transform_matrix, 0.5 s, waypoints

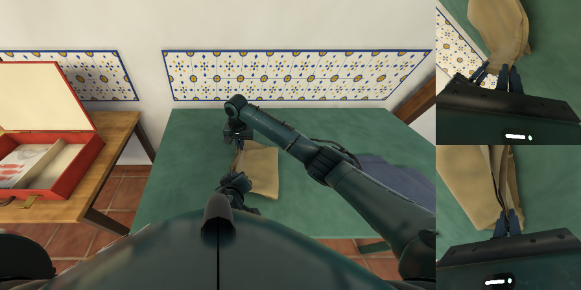R 526 -95 905, 2 -18 -98, 25 95 -17, 6. L 388 -63 899, 79 -19 -58, -25 77 -59, 5. Base. Head 0 48. Camera 108 0 1381, 67 0 -74, 0 -100 0
right matrix: -0.969 0.247 0.023 0.526 0.239 0.954 -0.180 -0.095 -0.067 -0.169 -0.983 0.905; gripper: 0.006
left matrix: -0.557 -0.250 0.792 0.388 -0.612 0.768 -0.188 -0.063 -0.562 -0.589 -0.581 0.899; gripper: 0.005
base: 0.000 0.000 0.000
head: 0.002 0.838

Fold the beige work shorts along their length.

right matrix: -0.972 0.235 0.004 0.528 0.221 0.919 -0.326 -0.083 -0.080 -0.316 -0.945 0.886; gripper: 0.005
left matrix: -0.464 -0.385 0.798 0.389 -0.794 0.580 -0.183 -0.052 -0.392 -0.718 -0.575 0.881; gripper: 0.000
